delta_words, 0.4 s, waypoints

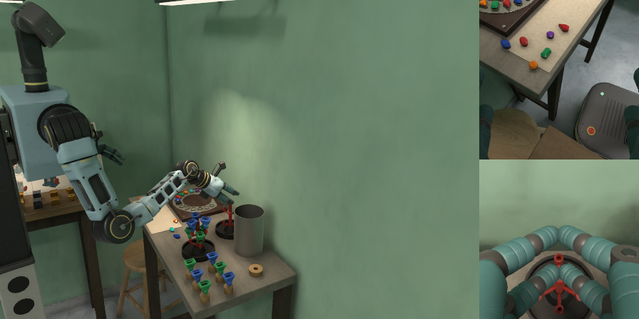R -14 595 1183, 70 61 38, 48 0 -88, 0, tips 19 -7 130, 19 6 131, -19 7 131, -19 -7 131. L -552 584 1445, 68 59 -44, -51 -5 -86, 112, tips 19 66 131, 19 -66 131, -19 -66 131, -19 66 131. Base. Camera 741, 1 36 93, 100 -2 0

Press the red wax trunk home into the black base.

R right 1 up 5 near 1 tipnear 1 tipleft 1t500502499i500496498m500492497r500507498 L right 3 away 1 tipaway 0 B500500500
